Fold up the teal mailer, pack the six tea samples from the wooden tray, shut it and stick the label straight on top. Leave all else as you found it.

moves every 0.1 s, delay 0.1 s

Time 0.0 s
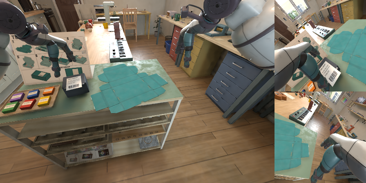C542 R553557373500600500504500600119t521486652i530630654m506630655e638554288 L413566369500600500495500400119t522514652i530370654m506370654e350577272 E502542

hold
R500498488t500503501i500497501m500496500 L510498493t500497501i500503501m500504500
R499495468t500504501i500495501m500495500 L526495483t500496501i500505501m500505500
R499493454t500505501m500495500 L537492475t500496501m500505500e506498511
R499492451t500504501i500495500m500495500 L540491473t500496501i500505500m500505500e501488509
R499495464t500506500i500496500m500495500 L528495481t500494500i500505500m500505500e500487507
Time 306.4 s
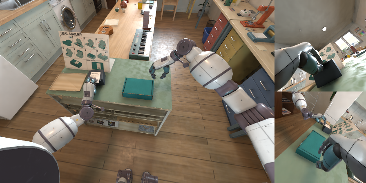C555 R536642379500600500401500513031t521532653i530584655m506584655e619606286 L420657381493542590503591458000t522446651i530428654m506427654e360624232 E508555

L500499499t503475488i499520492m500510496
L500484497498500500500t503477489e490490499
L501466493e483482497
L504451489497500500500t503477489i501520492m501510496e479477496
L510447488497501500500e480477498
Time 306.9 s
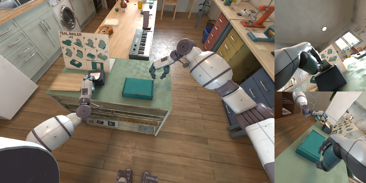C555 R536642379500600500401500513031t521532653i530584655m506584655e620606285 L420647379492544590504590456000t522443650i528429653m505429653e357620231 E508555

L524456491498502500500e491490504
L539470495498503500500e505506509
L551486498499504500500e519521512
L558495499500504500500e527529514
L560500498499505500500e532532515
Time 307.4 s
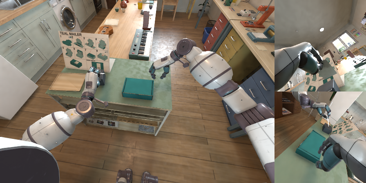C555 R536641379500600500401500513031t521532653i530584655m506584655e620606285 L439630375497548588501588452000t523444650i532430654m506428654e355618234 E508555

L561500497499505499500e533531515
L561499497500505499500e535529516
L561500498500505500500e536527516
L560501499499506500500e537525516
L560500499499506500500e538523517
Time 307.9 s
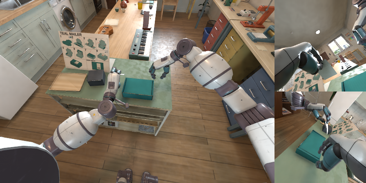C555 R536641379500600500401500513031t521532653i530584655m506584655e620606286 L473630374504549587497587451000t523444650i532430654m506428654e375635243 E508555

L560500498499505500500m500510495e540521517
L559502497499505499500e540519516
L551506497499505499500e535515512
L539512498e527511506
L521521497500502500500e515507498
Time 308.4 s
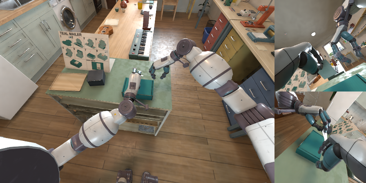C555 R536642379500600500401500513031t521532653i530584655m506584655e619606285 L503632372511550586494587450000t523444650i532430654m505428654e396647251 E508555

L507527495e503503491
L499526490
L497518487
L497519485499501500500
L498518487
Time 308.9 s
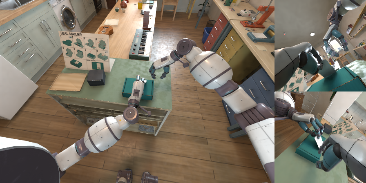C555 R536642379500600500401500513031t521532653i530584655m506584655e620606286 L506644368512550586493587451000t523444650i532430654m505428654e400649246 E508555

L499516491500500500500
L499514494
L499509496
hold
hold
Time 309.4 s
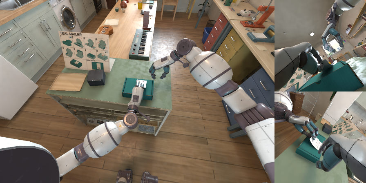C555 R536642379500600500401500513031t521532653i530584655m506584655e619606285 L506650364512550586493587451000t523444650i532430654m505428654e399649241 E508555

hold
L500491500t501478489m501511494
L500483500e498499505
L500480500
L500484500
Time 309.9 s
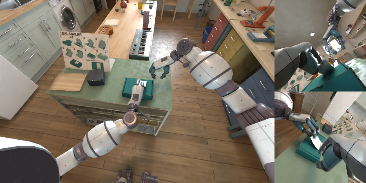C555 R536641379500600500401500513031t521532653i530584655m506584655e619606286 L506646364512550586493587450000t523444650i532430654m506429653e398649242 E508555

L501490500500497500500
L501498499500495500500
L501507499
L500513500
L500515500
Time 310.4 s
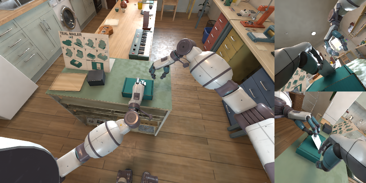C555 R536641379500600500401500513031t521532653i530584655m506584655e619606286 L505644364508550586495586450000t523444650i532430654m506429653e401650241 E508555

R497501500 L500513500
R483504501 L500511500500499500500
R466508501 L500508500e500500501
R451510501 L500505500500500500500
R445511502
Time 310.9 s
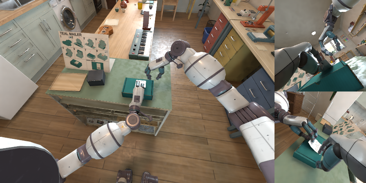C555 R526644380500600499401500513031t521532653i530584655m506584655e615607288 L505650364508550586495587450000t523444650i532430654m506429653e402650240 E508555

R452515501
R465518500
R482519499
R494519499
R500516500e500504497
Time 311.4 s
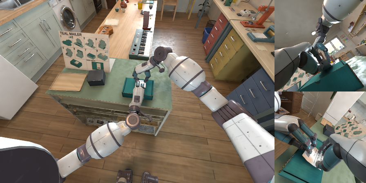C555 R507653380500600499401500513031t521532653i530584655m506584655e602613293 L506650363508550586495587450000t523444650i532430654m506429653e402650241 E508555

R500514500e501502497
R501508500
R501507500m500501500
hold
Lt501478490i497520491
